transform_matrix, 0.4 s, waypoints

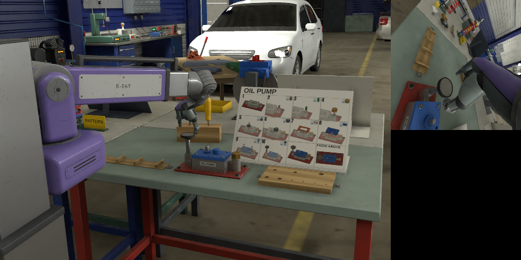R 623 -151 154, 30 -2 -95, 45 88 13, 42, tips 15 6 122, 16 89 122, 7 36 87, -8 31 78, -18 32 70. Base. Camera -799 -708 563, 90 34 -27, 34 -94 -3
matrix: -0.839 0.453 0.300 0.623 0.471 0.882 -0.015 -0.151 -0.272 0.129 -0.954 0.154; gripper: 0.042; thumb: 0.015 0.006 0.122; index: 0.016 0.089 0.122; middle: 0.007 0.036 0.087; ring: -0.008 0.031 0.078; little: -0.018 0.032 0.070
base: 0.000 0.000 0.000

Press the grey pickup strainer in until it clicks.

matrix: -0.806 0.563 0.180 0.623 0.591 0.782 0.199 -0.154 -0.028 0.267 -0.963 0.159; thumb: 0.015 0.005 0.122; index: 0.016 0.090 0.122; middle: 0.006 0.036 0.086; little: -0.018 0.032 0.071
